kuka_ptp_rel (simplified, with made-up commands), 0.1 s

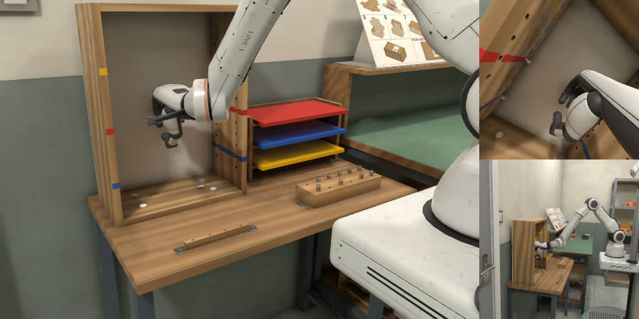R joints -23 37 110 50 -52 -7, 779 208 183, 58 -3 -81, 81 -2 58, 11, tips 24 44 155, 25 90 157, 9 62 105, -14 57 94, -31 55 84. Torso joints 515. Base. Camera -181 561 480, 80 -49 -35, -52 -85 0

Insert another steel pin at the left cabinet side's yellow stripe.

PTP_REL {A1 0.06, A2 0.60, A3 -1.18, A4 4.60, A5 2.43, A6 -7.12}
GRIP(10.7)
